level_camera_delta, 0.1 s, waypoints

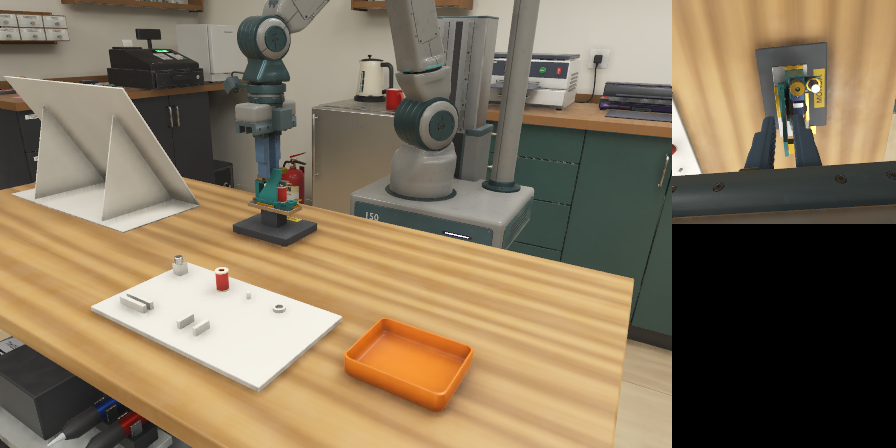R -119 225 859, 0 100 0, 54 0 84, 16. Base. Camera 353, 0 36 93, 100 -1 0

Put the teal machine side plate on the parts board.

R500501500500499500500 B500500500
